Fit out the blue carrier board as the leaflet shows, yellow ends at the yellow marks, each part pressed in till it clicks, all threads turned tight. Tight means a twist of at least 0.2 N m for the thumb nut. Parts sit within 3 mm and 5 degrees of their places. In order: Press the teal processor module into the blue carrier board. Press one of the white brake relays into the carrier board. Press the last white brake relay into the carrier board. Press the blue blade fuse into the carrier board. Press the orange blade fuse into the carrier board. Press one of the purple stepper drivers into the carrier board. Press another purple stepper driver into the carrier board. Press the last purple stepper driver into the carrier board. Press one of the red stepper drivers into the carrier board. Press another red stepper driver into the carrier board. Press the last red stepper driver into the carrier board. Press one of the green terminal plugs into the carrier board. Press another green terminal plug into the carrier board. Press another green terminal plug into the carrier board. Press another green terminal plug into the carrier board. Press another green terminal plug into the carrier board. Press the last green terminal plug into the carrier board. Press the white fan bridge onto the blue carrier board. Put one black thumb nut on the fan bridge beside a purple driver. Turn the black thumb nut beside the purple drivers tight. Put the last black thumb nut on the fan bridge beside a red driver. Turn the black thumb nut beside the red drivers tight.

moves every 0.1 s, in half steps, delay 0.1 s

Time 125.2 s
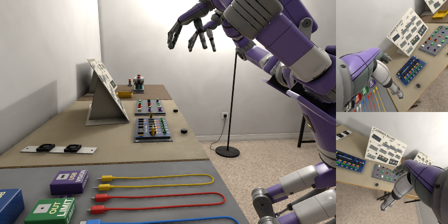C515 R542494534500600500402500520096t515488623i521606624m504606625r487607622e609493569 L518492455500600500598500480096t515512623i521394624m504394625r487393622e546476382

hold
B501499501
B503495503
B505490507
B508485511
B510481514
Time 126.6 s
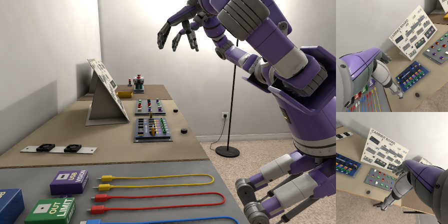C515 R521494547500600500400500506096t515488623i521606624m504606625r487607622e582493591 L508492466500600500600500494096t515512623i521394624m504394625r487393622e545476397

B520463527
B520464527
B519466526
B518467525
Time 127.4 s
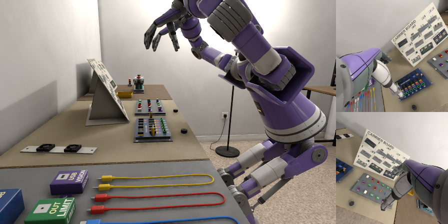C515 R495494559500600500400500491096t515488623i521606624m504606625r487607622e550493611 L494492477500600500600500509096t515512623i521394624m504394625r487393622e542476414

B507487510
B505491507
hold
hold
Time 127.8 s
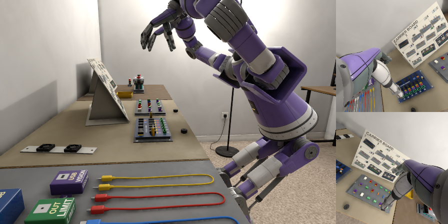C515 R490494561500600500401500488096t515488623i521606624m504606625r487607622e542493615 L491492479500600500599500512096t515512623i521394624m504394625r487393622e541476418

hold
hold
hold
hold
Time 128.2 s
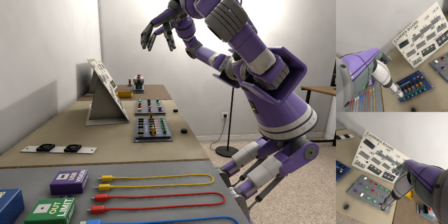C515 R490494561500600500401500488096t515488623i521606624m504606625r487607622e542493615 L491492478500600500599500512096t515512623i521394624m504394625r487393622e541476418

hold
Ri501500500m501500500r500484501
Ri502500500r500456492
Rm502500500r502437465
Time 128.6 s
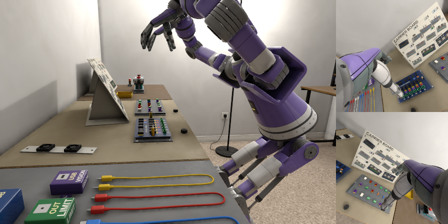C515 R490494561500600500401500488096t515488623i522605624m504606625r487598623e542493615 L491492479500600500599500512096t515512623i521394624m504394625r487393622e541476418

Ri502500500r503451448
Rr503476456
hold
Rr500499493
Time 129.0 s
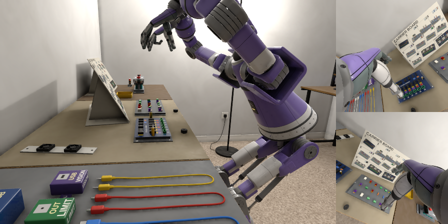C515 R490494561500600500401500488096t515488623i524605624m506606625r490540572e542493615 L491492479500600500599500512096t515512623i521394624m504394625r487393622e541476418

Rt500501500i500496501m500498500r500501496
R496508504t500507501i500490501m500493500 L504502492
R489518509t500511501i500486501m500488500r500501498 L513506481
R479536521t500515501i500488500m500488500 L526512459
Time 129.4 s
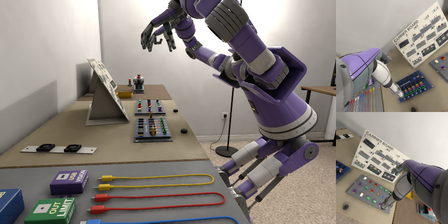C515 R489495562500600500401500488093t515492624i524598626m506602625r490540567e542494615 L492493478500600500599500512096t515512623i521394624m504394625r487393622e541476417

R468554532t500513500i500489500m500488500 L539516438
R458568540t500512500i500489500m500488500 L548520420
R454574546500502500500t500513500i500488500m500488500 L553524415
R453578548t500507500i500496500m500488500 L555524415e568534427
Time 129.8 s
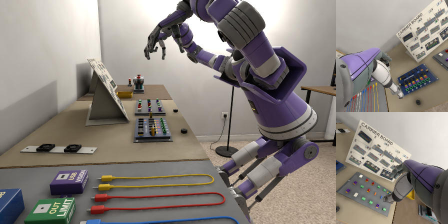C515 R481507569500600500401500488062t515508624i524583626m506586625r490540566e545500619 L500496464499600500599501512096t515512623i521394624m504394625r487393622e548481405

R453578548t500505500i500495500m500495500 L555524413
R453580548t500503500i500498500m500496500 L557524411
R454578546t500499500i500499500m500499500 L555524413
R452578546t500510499i499495499m500493499r500500498 L553524415
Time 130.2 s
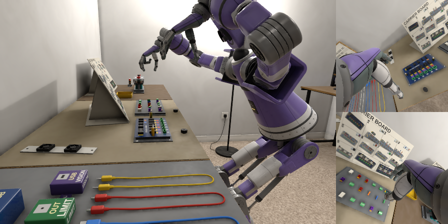C515 R471524579501600500401501489048t515515624i524577626m506578625r490540566e549508622 L512502445499600500599501512096t515512623i521394624m504394625r487393622e564490390

R451580547500502502500t500502500i500499500m500499500r499500500 L555524413
R456580546t500509499i500495499m500496499r500500499 L555524413
R458580542t500497500i500502500m500503500r500500501 L555524413
R464584536500502500500i500502500e496512500 L553524415
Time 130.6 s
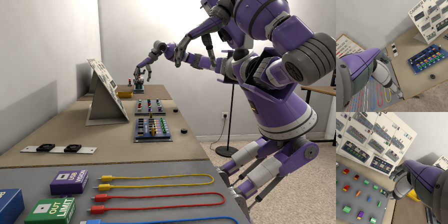C515 R461541589500600500401500490039t515521624i524574625m506574625r490540565e550512623 L524507426499600500599501512096t515512623i521394624m504394625r487393622e583501381

R473584527e500510500 L550522421
R481574519 L544518432
R489562509 L535514444
R496542504 L524510461
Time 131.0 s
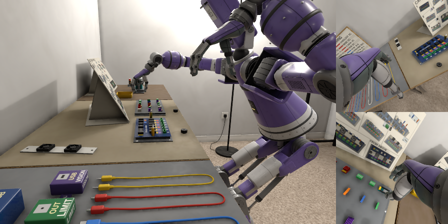C515 R456558594501600500400501490045t515517624i523577625m506577625r490540566e550515623 L534511410500600500599500512096t515512623i521394624m504394625r487393622e602511379

R498526500 L515506477
R500514500 L507504488
hold
hold
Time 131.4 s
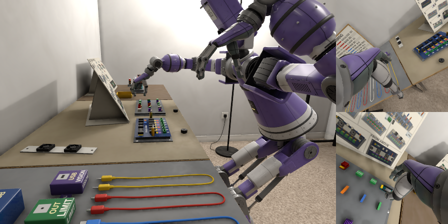C515 R456563594500600500400500490045t515517624i523577625m506577625r490540566e550517623 L537513406500600500599500512096t515512623i521394624m504394625r487393622e609514380

hold
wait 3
R500510502500498500500t500504500i500496500m500496500
R500518502t500505500i500495500
R502526502500498500500m500496500
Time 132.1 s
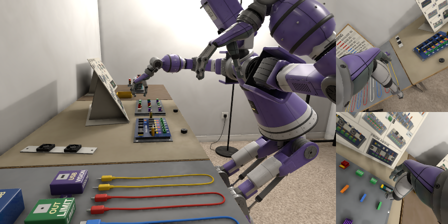C515 R456564594500600500401500490042t515518624i523575625m506575625r490540566e550517623 L537513406500600500599500512096t515512623i521394624m504394625r487393622e609514380

R502528502t500499500i501500500m500501500
R502526502t500504500i500498500m500498500r500500499
R500518502t500501500r500500501
R500510500t500504500i500495500m500496500r500500501
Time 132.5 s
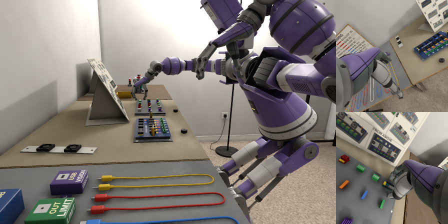C515 R456570595500600500401500489036t515522624i524572625m506573625r490540566e550518623 L537513406500600500599500512096t515512623i521394624m504394625r487393622e609514380

Rt500503500i500496500m500496500r500500501
R500502500t500503500i500496500m500496500
R500502500t500503500i500495500m500496500r500500499
R500502500t500503500m500496500
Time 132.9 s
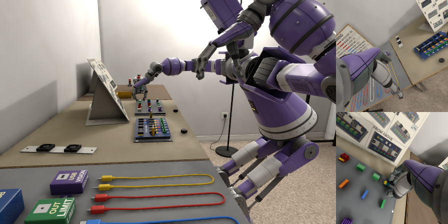C515 R456571595500600500401500489028t515525624i524567625m506568625r490540567e550518623 L537513406500600500599500512096t515512623i521394624m504394625r487393622e609514380

Rt500503500i500495500m500496500
Rt500503500i500495500m500496500
Rt500503500i500495500m500496500
Rt500504500i500495500m500496500
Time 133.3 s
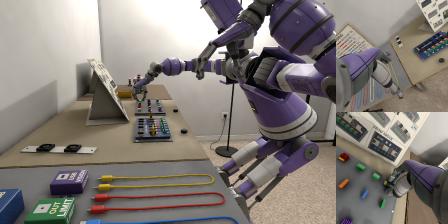C515 R456571595500600500401500489019t515528624i524562626m506564625r490540566e550519623 L537513406500600500599500512096t515512623i521394624m504394625r487393622e609514380

Ri500500499m500496500
Rt500501500i500501499m500496500
Rt500502499i499496499m500500499
Rt500506498i499493499m500498498r500500498
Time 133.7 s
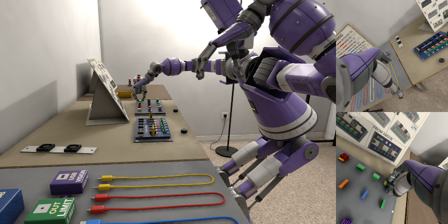C515 R456571595500600500401500489016t515530624i524562625m506561626r490540566e550519623 L537513406500600500599500512096t515512623i521394624m504394625r487393622e609514380

Rt501511497i499492499m500496498r500500497
Ri499493498m500495498
Rr500500497
Rr500500497
R500498500
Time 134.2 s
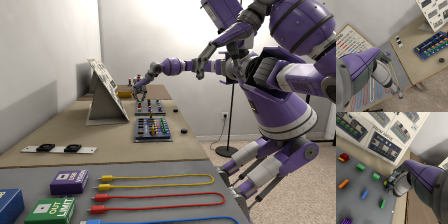C515 R456571595500600500401500489014t516531624i524560626m506561625r490540563e550519623 L537513406500600500599500512096t515512623i521394624m504394625r487393622e609514380

R500488500r500500497
R500470498
R503442488
R503422474r500501498
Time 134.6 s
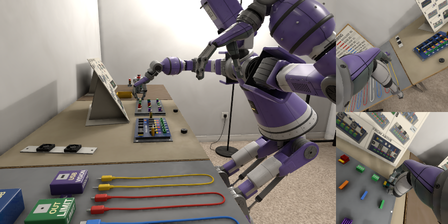C515 R456568595500600500401500489014t515531624i524560626m506561624r490540559e550518623 L537513406500600500599500512096t515512623i521394624m504394625r487393622e609514380

R505428448
R508444422
R511468402i499493498m500496499r500501499e467488482
R514486393e465488480
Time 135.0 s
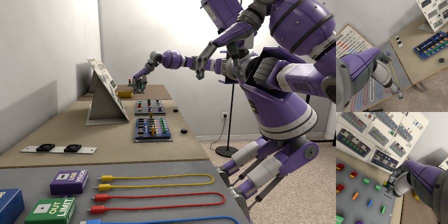C515 R457554584500600500401500489014t515531624i524560626m506561624r490541557e547515622 L537513406500600500599500512096t515512623i521394624m504394625r487393622e609514380

R514496387500498500500
R514500389r500501499
R514502389
R514500391
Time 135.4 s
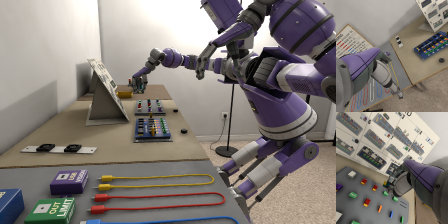C515 R460552561500600500401500488014t515531624i524559626m506561625r490542556e538514616 L537513406500600500599500512096t515512623i521394624m504394625r487393622e609514380

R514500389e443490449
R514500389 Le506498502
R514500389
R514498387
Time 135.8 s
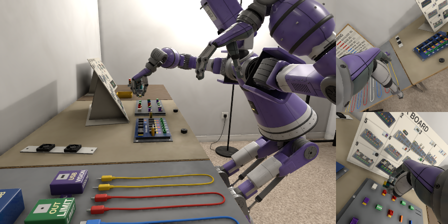C515 R464552534500600500401500488014t515531624i524559626m506561625r490543556e523511601 L537513406500600500599500512096t515512623i521394624m504394625r487393622e609514380

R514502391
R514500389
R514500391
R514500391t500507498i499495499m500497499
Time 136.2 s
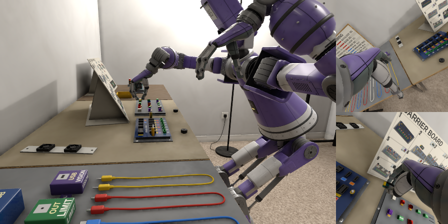C515 R466552513500600500401500488008t516535623i524556625m506559624r490543556e514511588 L537513406500600500599500512096t515512623i521394624m504394625r487393622e609514380

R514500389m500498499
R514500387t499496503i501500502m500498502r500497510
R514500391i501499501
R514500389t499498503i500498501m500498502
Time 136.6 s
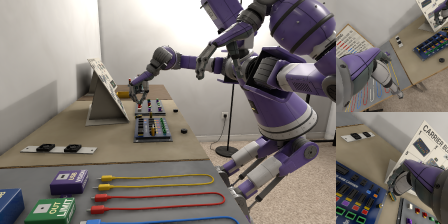C515 R469552490500600500401500488000t516540622i523553625m506556624r490542557e507510567 L537513406500600500599500512096t515512623i521394624m504394625r487393622e609514380

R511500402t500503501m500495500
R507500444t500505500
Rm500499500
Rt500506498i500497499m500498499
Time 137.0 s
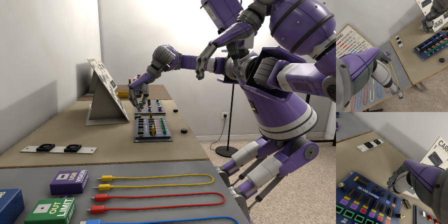C515 R472552470500600500401501488000t515539625i523551626m506551625r490540566e506509549 L537513406500600500599500512096t515512623i521394624m504394625r487393622e609514380

R500500500500500500500t500508497i499496498m500497498r500501499
Rt500501499i500504501m499494496
Rt500483503i501521504m498488484r500500499
Rt499465503i498541503m498487467
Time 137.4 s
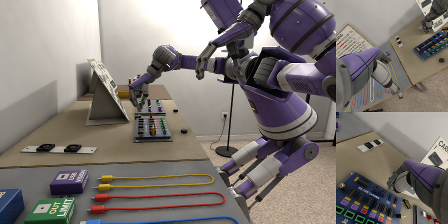C515 R471552470500600500401500489000t515542624i524551625m506550624r490541565e506509549 L537513406500600500599500512096t515512623i521394624m504394625r487393622e609514380

Rt498457501i494544499m500494457r500500501
Rt501466498i494532496m501502468
Rt501476496i495519495m502506483r500500501
Rt501487497i496509497
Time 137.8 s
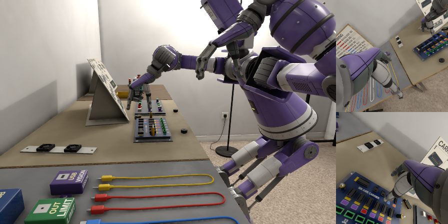C515 R471552470500600500401500488052t514501626i519597627m505540581r490541565e506509549 L537513406500600500599500512096t515512623i521394624m504394625r487393622e609514380

Rm501502497
hold
R500500502t500503501i499497501
R497500514500508500500t500509501i499490501
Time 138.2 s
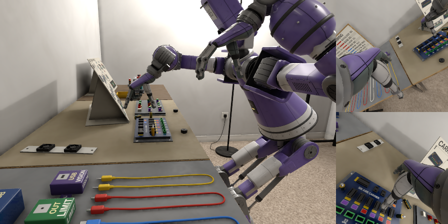C515 R471552470500600500401500488071t515488623i516605624m506543575r490540566e506509549 L537513406500600500599500512096t515512623i521394624m504394625r487393622e609514380

R494500530500516500500t500511501i500488501
R489500552500526500500t500512500i500488500
R486502567500534500500t500511500i500488500
R486502573500538500500t500511500i500487500
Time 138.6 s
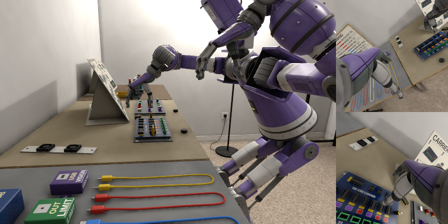C515 R470552477500600500400500500053t515500625i515593625m507543574r490540566e506509552 L537513406500600500599500512096t515512623i521394624m504394625r487393622e609514380

R486502575500540500500t500513500i500487500
R486504573500538500500t500512500i500489500
R488510571502536500500t500510500i500495500
R488520569502534500500t500498500i500499500
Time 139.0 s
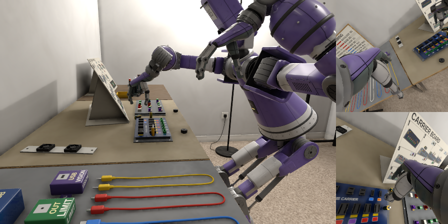C515 R467552492500600499404500528031t515514625i515577625m507543574r490540566e506509560 L537513406500600500599500512096t515512623i521394624m504394625r487393622e609514380

R489534565500530500500t500502499i500495499m500500499r500500499e504498530
R489548550500518500500t500500499i500498500m499500500r500500501e505502528
R494552530t500504500
R497542514i500499500r500500501
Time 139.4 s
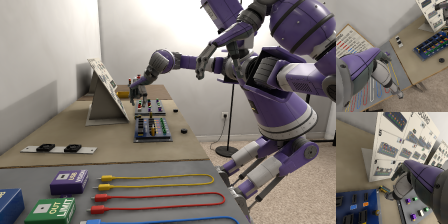C515 R465561506500600500412500547025t515518624i515573625m506543574r490540566e507511568 L537513406500600500599500512096t515512623i521394624m504394625r487393622e609514380

R500530504t500507500i500493499m500500498r500500498
R500514500t500501500i500499500m501500500r500500499
Rt500504500i500496500
Rt500498500i500504501r500500501
